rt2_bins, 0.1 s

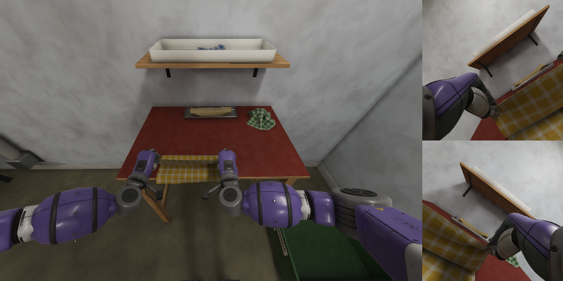R 478 -49 92, 71 -1 -70, 70 0 71, 0, tips 10 42 123, 19 49 125, 4 49 125, -12 47 122. L 477 230 93, 71 -1 -71, -71 0 -71, 0, tips 14 -36 126, 19 -48 125, 5 -49 125, -13 -47 122. Base. Head 0 46. Camera 102 0 582, 70 0 -72, 0 -100 0

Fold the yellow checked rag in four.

0 123 128 123 128 121 128 255 128 128 128 128 128 128 128 128 128 128 128 128 123 128 123 128 121 128 255 128 128 128 128 128 128 128 128 128 128 128 128 128 128 128 128 128
